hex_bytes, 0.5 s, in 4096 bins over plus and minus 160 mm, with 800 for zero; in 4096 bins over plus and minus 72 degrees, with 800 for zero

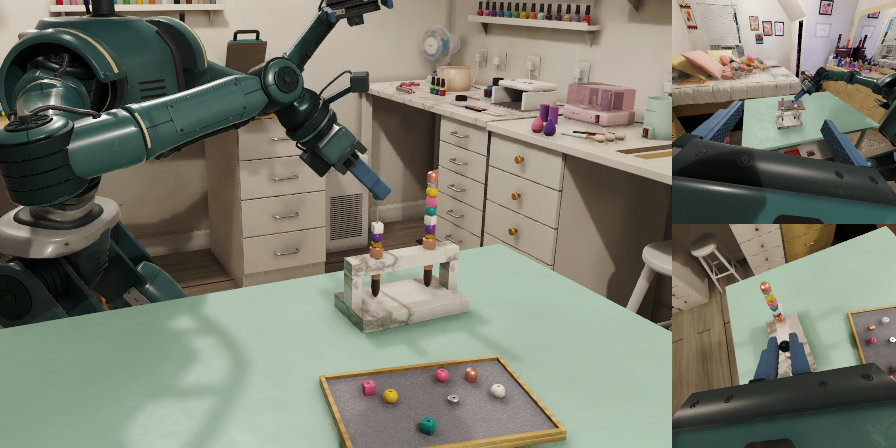R 59 271 965, 67 71 21, 29 0 -96, 16. L 51 49 1511, 16 10 -98, -97 22 -14, 110. Base. Camera 470, 0 32 95, 100 0 0

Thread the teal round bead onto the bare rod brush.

6F98079187F67FB7F7E32800800800800800800000800800800
